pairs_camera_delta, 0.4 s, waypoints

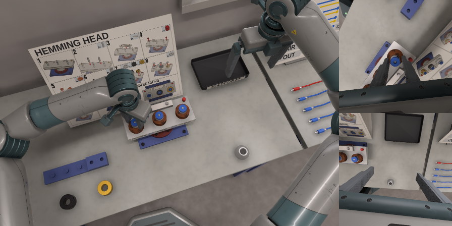R 246 -138 763, 0 38 92, 97 -22 9, 128. L -121 31 864, -1 38 92, -89 -42 16, 38. Base. Camera 959, 0 -38 -93

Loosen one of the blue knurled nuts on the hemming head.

R: position x=+0 y=+1 z=+0 rotation rx=+0.1 ry=+0.0 rz=+0.0 | L: position x=+1 y=+0 z=-1 rotation rx=+0.5 ry=-18.5 rz=-45.0 grip=-21 | base forward=+0 left=+0 turn_left=+0.0
